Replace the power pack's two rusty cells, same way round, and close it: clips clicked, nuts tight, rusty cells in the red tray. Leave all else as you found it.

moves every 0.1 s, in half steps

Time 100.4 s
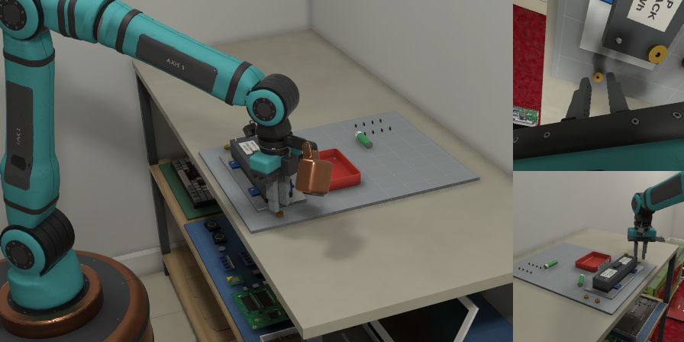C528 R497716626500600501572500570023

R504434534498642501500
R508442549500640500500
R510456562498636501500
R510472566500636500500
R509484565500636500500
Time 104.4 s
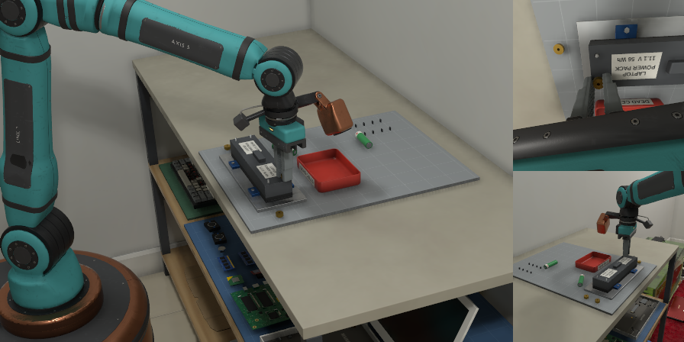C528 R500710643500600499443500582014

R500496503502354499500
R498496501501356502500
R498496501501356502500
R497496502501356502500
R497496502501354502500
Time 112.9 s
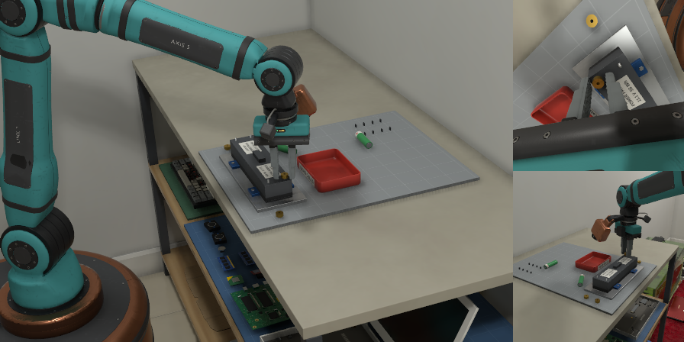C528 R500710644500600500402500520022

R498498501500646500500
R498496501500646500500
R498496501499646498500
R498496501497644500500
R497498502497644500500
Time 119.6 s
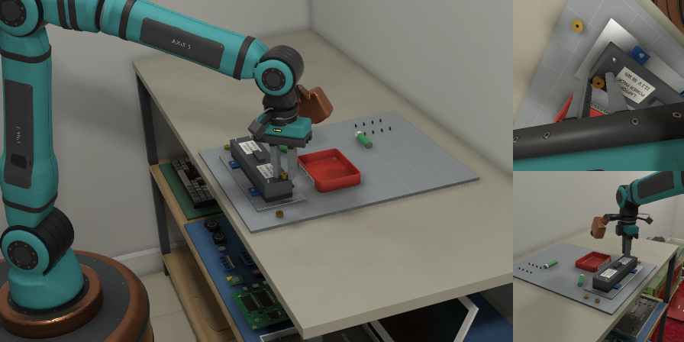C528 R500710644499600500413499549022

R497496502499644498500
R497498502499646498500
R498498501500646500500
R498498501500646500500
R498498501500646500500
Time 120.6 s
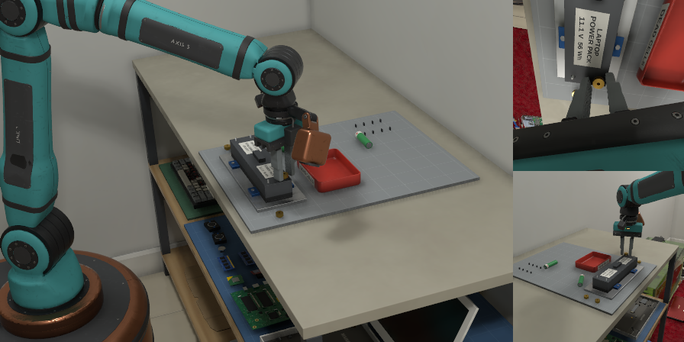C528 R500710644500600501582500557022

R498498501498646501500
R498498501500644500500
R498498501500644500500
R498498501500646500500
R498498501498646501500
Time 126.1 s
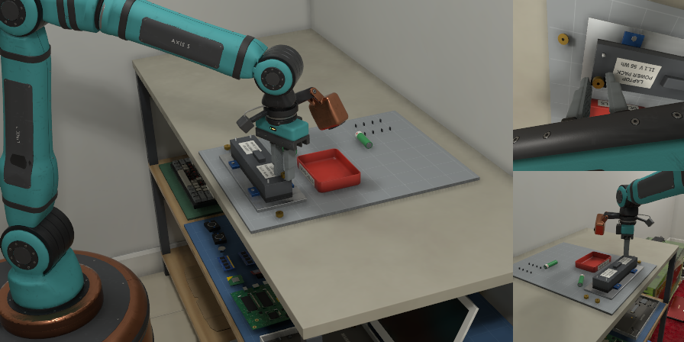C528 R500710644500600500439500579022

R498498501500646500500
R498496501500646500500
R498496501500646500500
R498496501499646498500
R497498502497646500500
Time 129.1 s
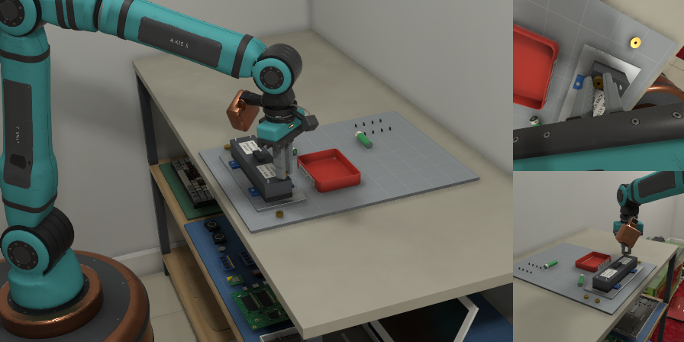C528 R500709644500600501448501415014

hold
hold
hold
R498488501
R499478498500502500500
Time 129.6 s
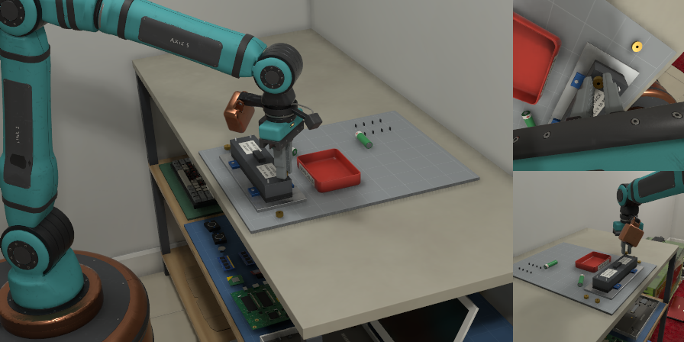C528 R500708644500600500453500412014

R507480485500512500500
R516494467500526500500
R530526442500546500500
R537554427498556501500
R534572434497552500500
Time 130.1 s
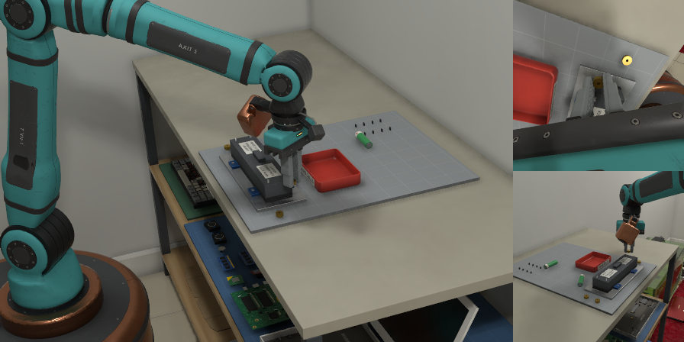C528 R504710636500600501436500423014

R524578454499538498500
R511564475
R503544490
R500524497
R498510501
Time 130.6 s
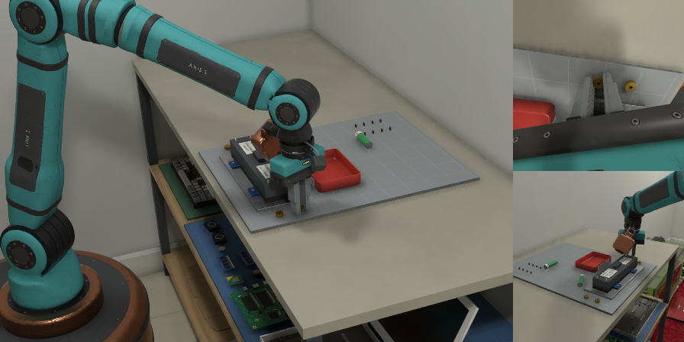C528 R507722630500600500424500435014

hold
hold
R498498501500500500510
R498496501500500500509
R498482501
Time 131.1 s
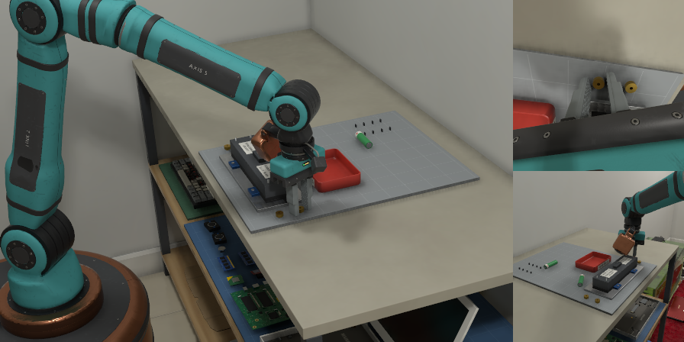C528 R507723630500600500424500435023

R496464505
R489434515500504500500
R482412533500508500500
R464406563500516500503
R450420592498524501500
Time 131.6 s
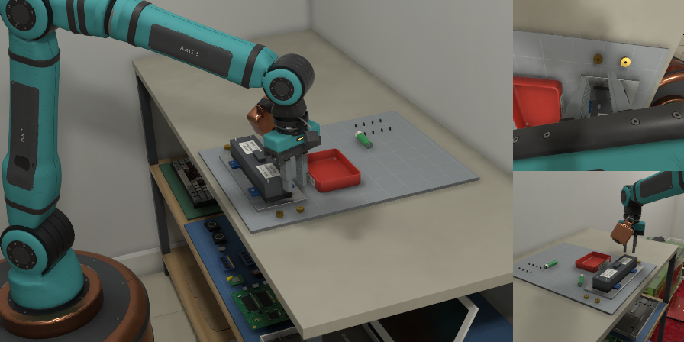C528 R505711634500600500422501438026

R436448617498532501500
R429472629500538500500
R426488631500540500500
R430496626502536499500
R440498606503528500500
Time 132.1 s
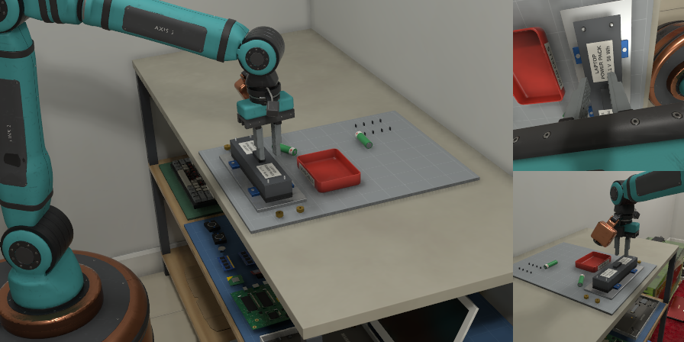C528 R491705660500600499408500461026

R455502581503520500500
R471512550501512502500
R486524525
R494530509
R498530501
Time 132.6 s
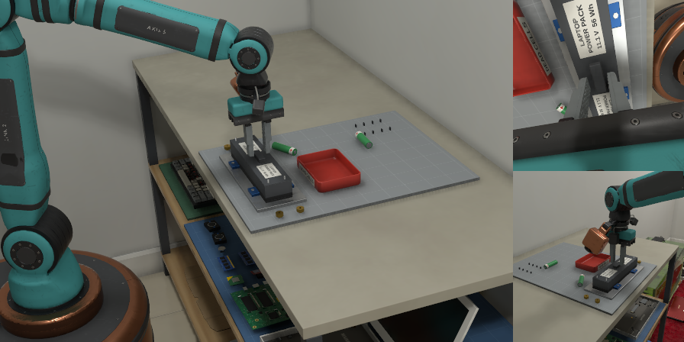C528 R487708669500600500405500467026

R498518501
R498508501
hold
hold
hold
R497498500500500500493
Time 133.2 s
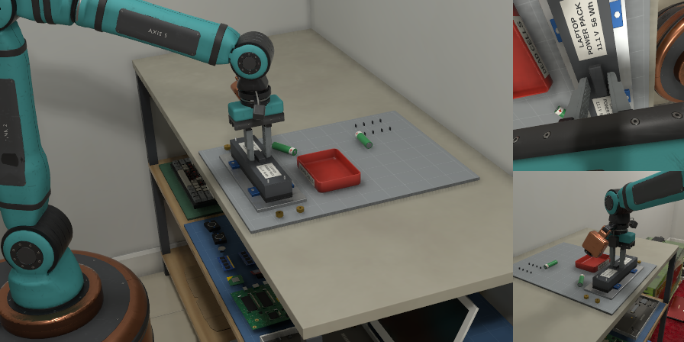C528 R487710669500600500405500467026

hold
R497498500500500500493
hold
R498498501500500497494
hold
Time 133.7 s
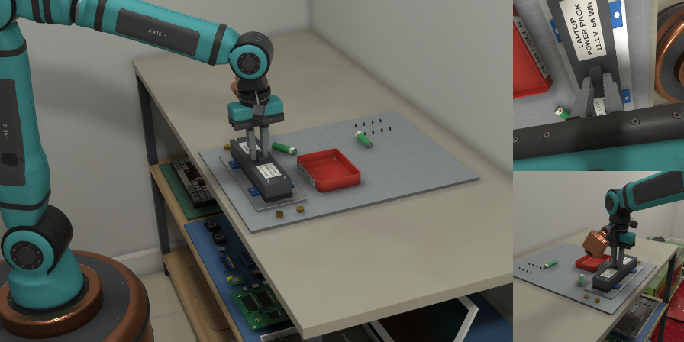C528 R487710669500600500405500467015

R498492501
R499482498500500500500
R499462498
R499438498
R500428500
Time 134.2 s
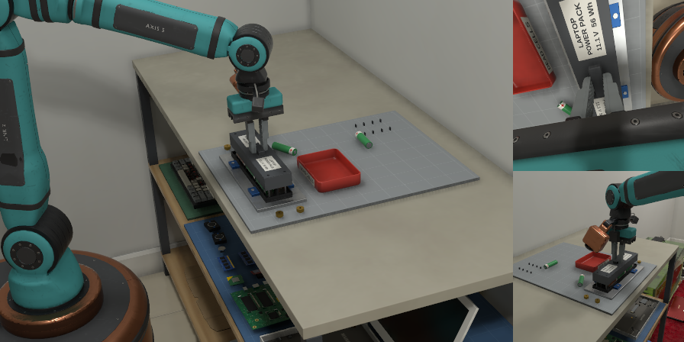C528 R487704669500600500405500467015

R501436502
R517456503
R542476507
R577490512
R612498516
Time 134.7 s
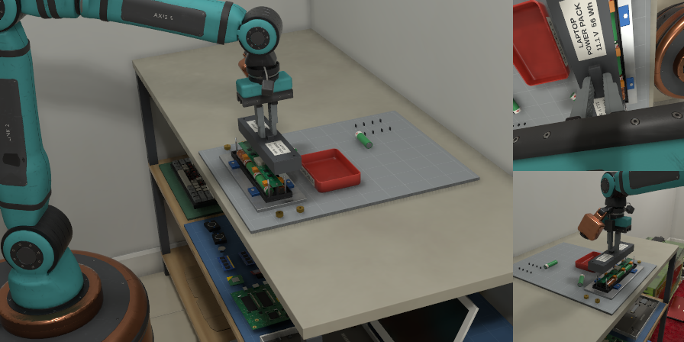C528 R494697670500600500405500467015

R638498518
R650498521
R654498520
R654498520
R653498522
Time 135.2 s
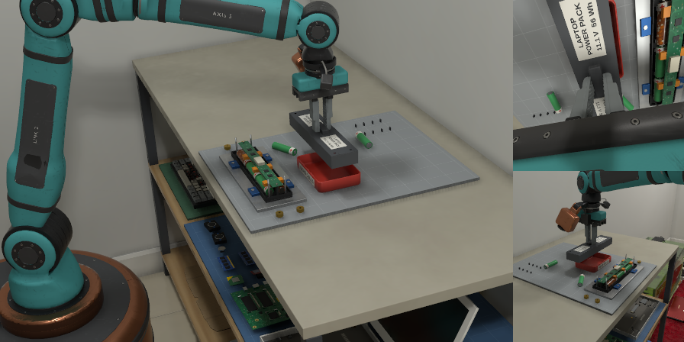C528 R522697673499600500405500467015

R650498521
R633504518
R608512514
R571516511
R536510506
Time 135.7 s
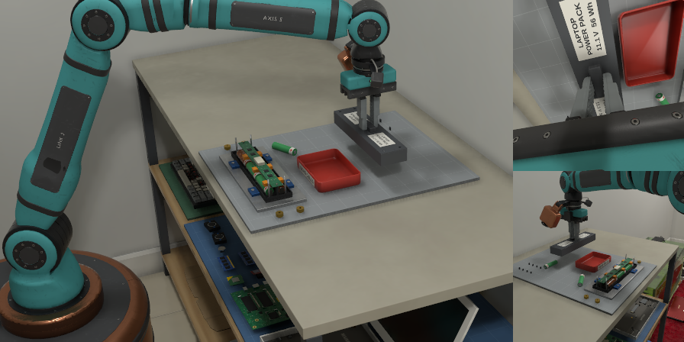C528 R547699676500600500405500467015

R512504504
hold
hold
R513500508
R532502514
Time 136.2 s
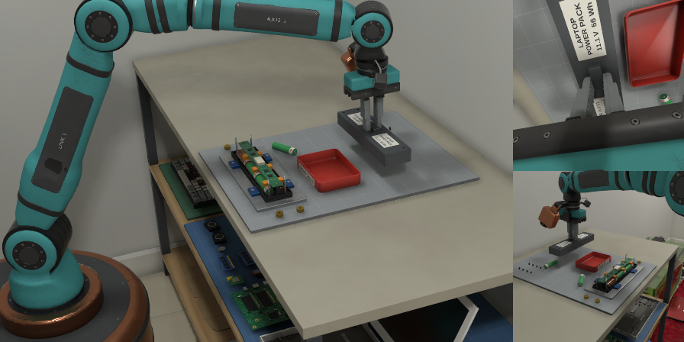C528 R550700676500600500405500467015

R561516528
R587532536
R603542545
R603548545
R583548537
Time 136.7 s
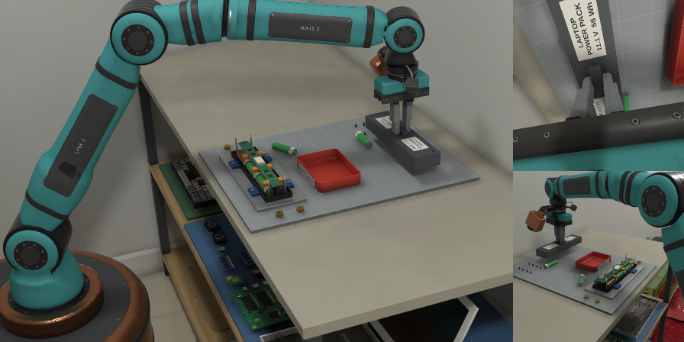C528 R568707683500600500405500467015

R556548527
R529540514
R512532506
R504518502
hold
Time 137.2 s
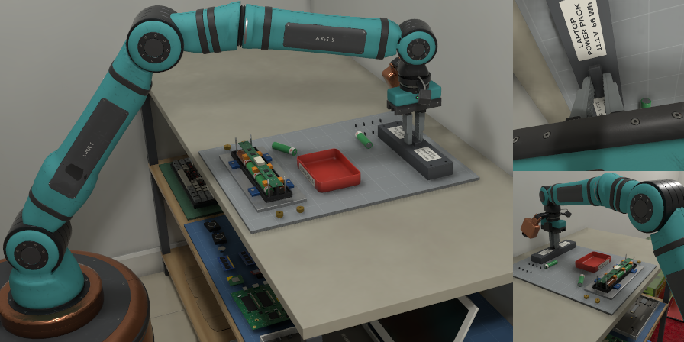C528 R574715686500600500405500467015

hold
hold
hold
R497496500500500500511
hold
hold
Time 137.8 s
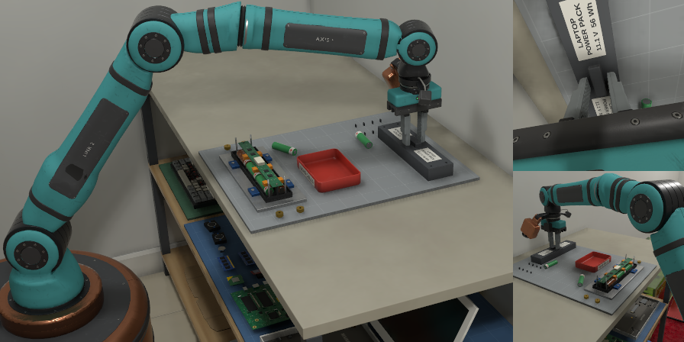C528 R574715686500600500405500467026

hold
R498488501
R498474501
R492462499
R478456496
R451462490
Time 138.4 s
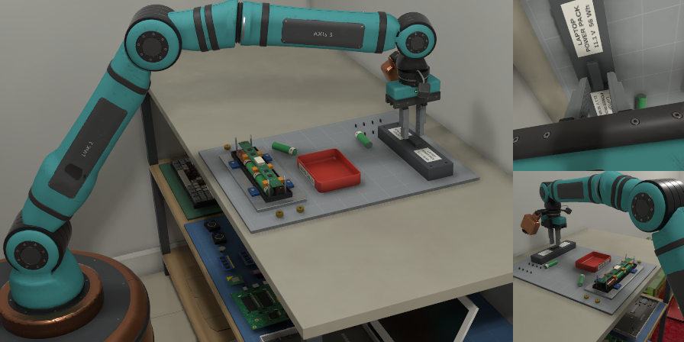C528 R572710685500600500405500467026

R415474484
R382486476
R359494470
R345496468
R342498467
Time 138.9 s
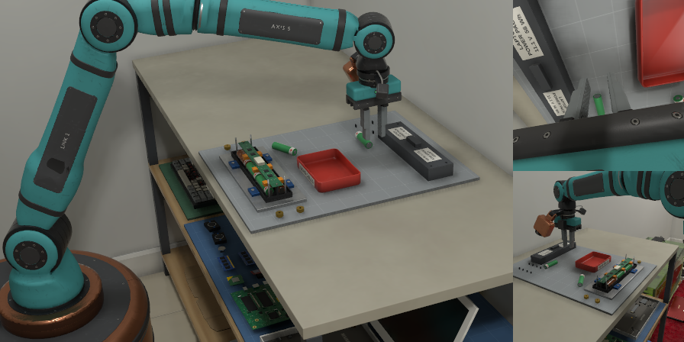C528 R548708681501600500405501467026

R340498469
R340498469
R339498467
R339496467
R339496467
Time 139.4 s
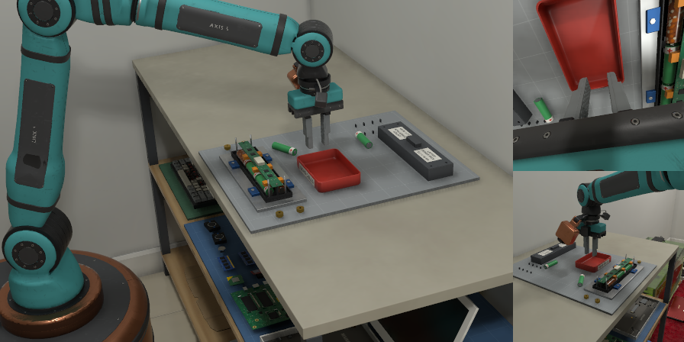C528 R516708674501600500406501467026

R342498467
R352498471
R368498473
R399502479
R436512486
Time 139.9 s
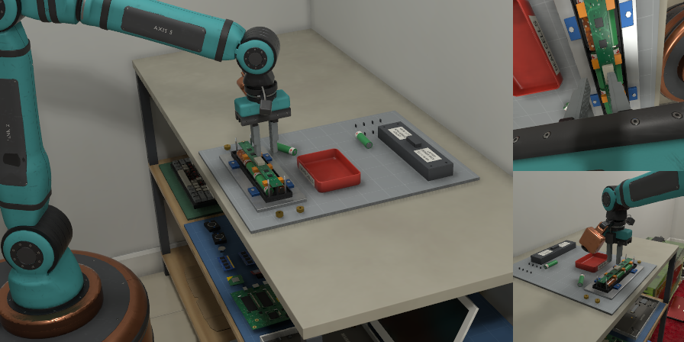C528 R491708669501600500405501467026

R467520494
R486526498
R494522499
hold
hold
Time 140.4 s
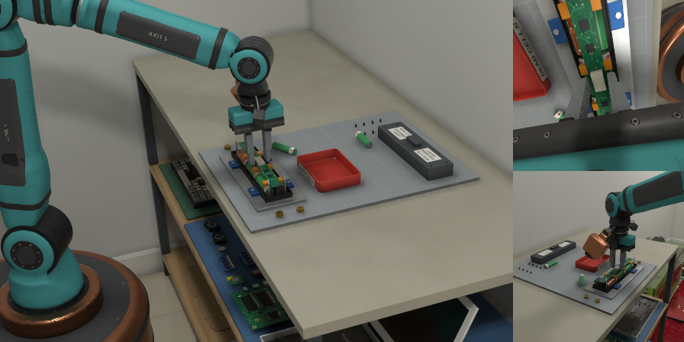C528 R487713669500600500405500467026

hold
R498498501
hold
R498498501500500500494
hold
R498498501500500500494
hold
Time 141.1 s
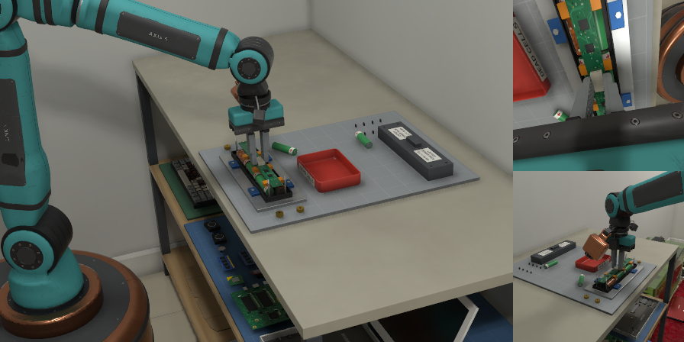C528 R487713669500600500405500467015

R498498501500500500495
hold
R497496500500500500495
R497486500500500500504
R497474500
R498458501
R501450502
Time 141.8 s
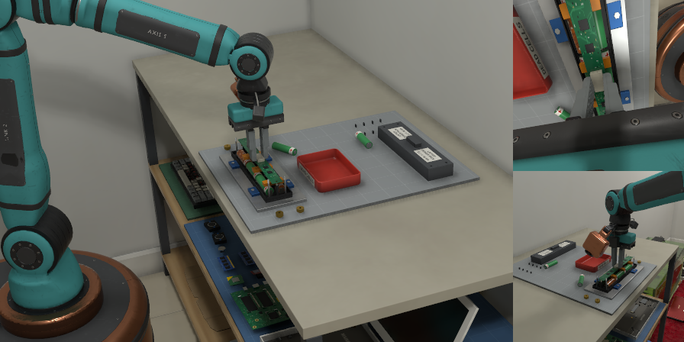C528 R487710669500600500405500467015

R514458512
R530474525
R558490550
R585496572
R605496590
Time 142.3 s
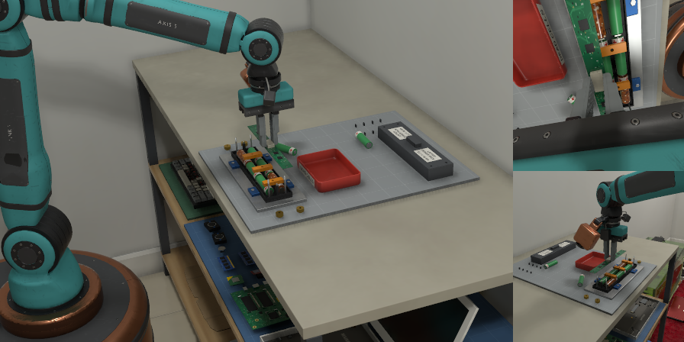C528 R495705675500600500405500467015

R617498599
R620500604
R620506604
R618528600500500497500
R608554593
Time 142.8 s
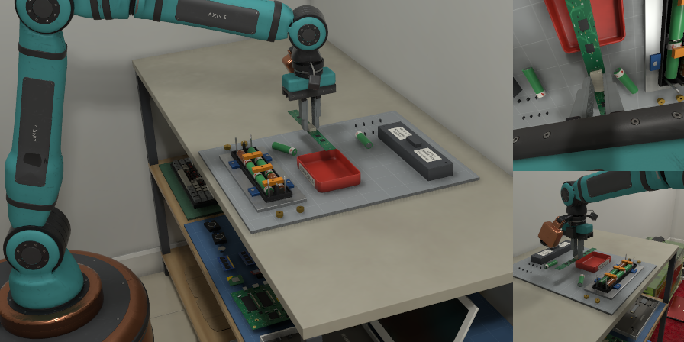C528 R516705692499600500405499468015

R584576573
R558584550
R529572526
R511552509
R502528503
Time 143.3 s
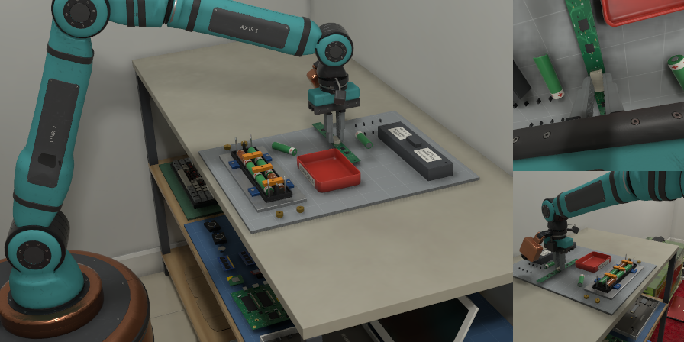C528 R531721704500600500405500468015

hold
hold
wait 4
R499498498
R499498496
hold
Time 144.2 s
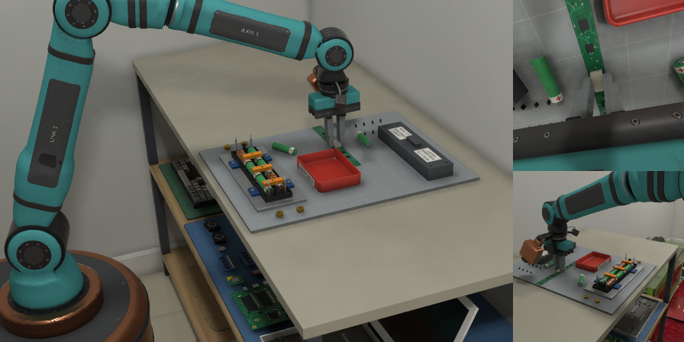C528 R531722704500600500405500468015

hold
hold
hold
R498498501500500500511
R498496501
hold
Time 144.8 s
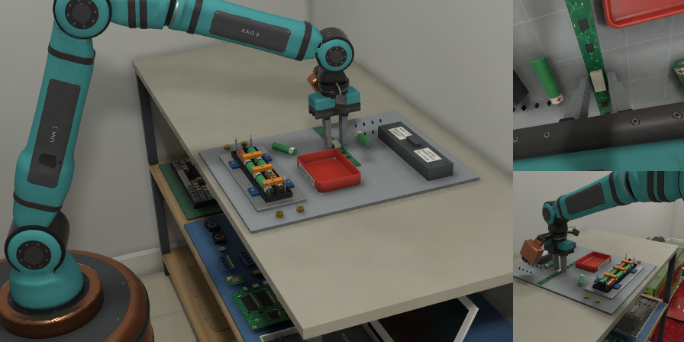C528 R531722704500600500405500468026

hold
R497488500
R497472500
R485448493500512500500
R466428483500532500500
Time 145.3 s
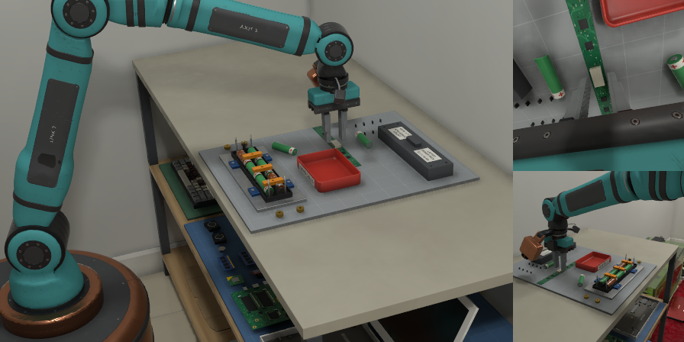C528 R531719704500600500405500468026

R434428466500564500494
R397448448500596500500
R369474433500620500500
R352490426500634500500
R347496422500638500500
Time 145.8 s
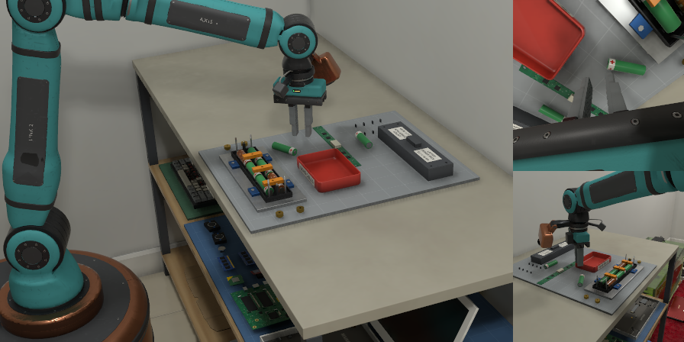C528 R511710694500600500405500531020

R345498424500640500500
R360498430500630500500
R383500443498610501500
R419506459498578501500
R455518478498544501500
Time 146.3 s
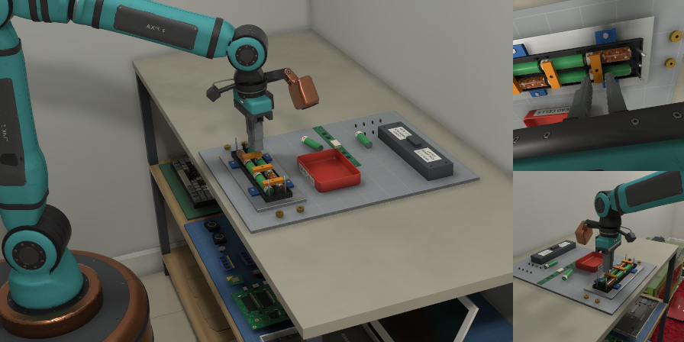C528 R484711681501600501463500593020

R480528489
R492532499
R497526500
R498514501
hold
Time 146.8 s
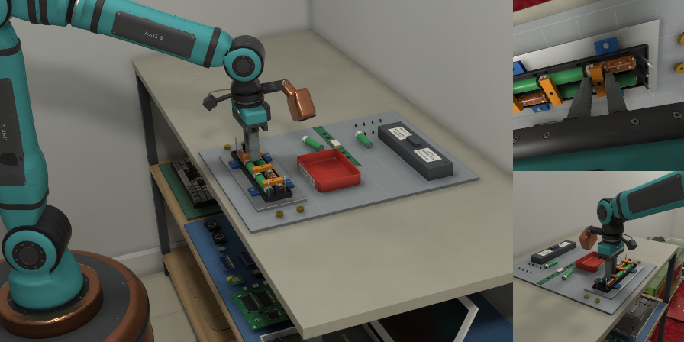C528 R483716680500600500468500595020

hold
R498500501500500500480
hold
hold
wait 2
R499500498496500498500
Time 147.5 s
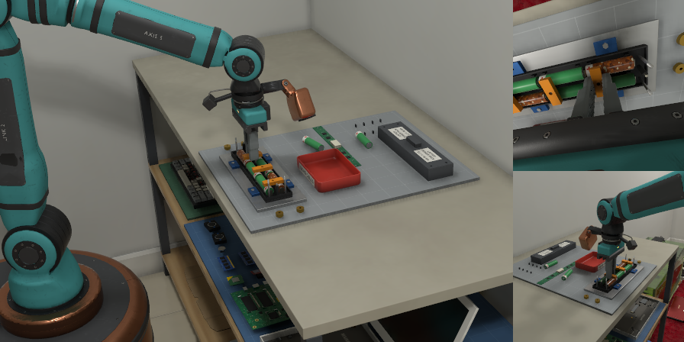C528 R483716681500600500468500595013

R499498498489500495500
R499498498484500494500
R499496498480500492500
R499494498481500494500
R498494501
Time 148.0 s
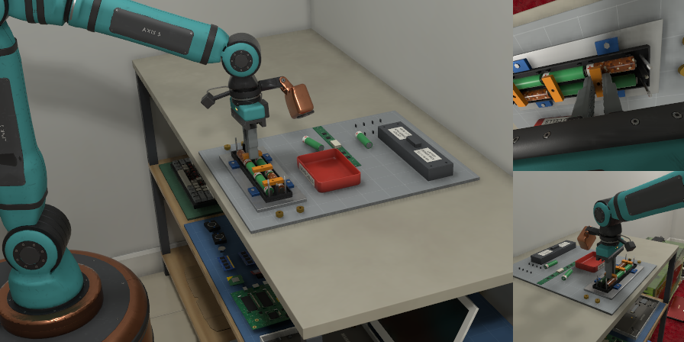C528 R483715681504599491468510594013

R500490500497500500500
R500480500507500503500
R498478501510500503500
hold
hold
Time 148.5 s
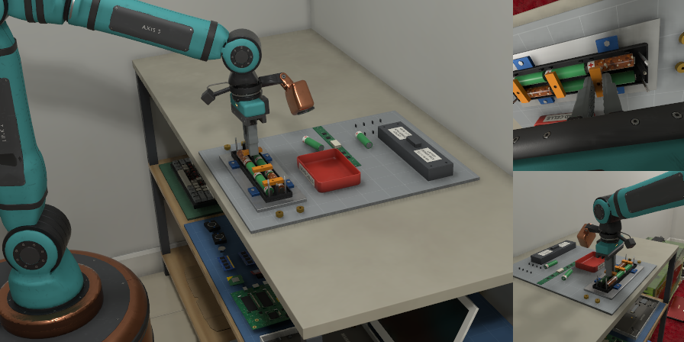C528 R483713681503600492468508594013

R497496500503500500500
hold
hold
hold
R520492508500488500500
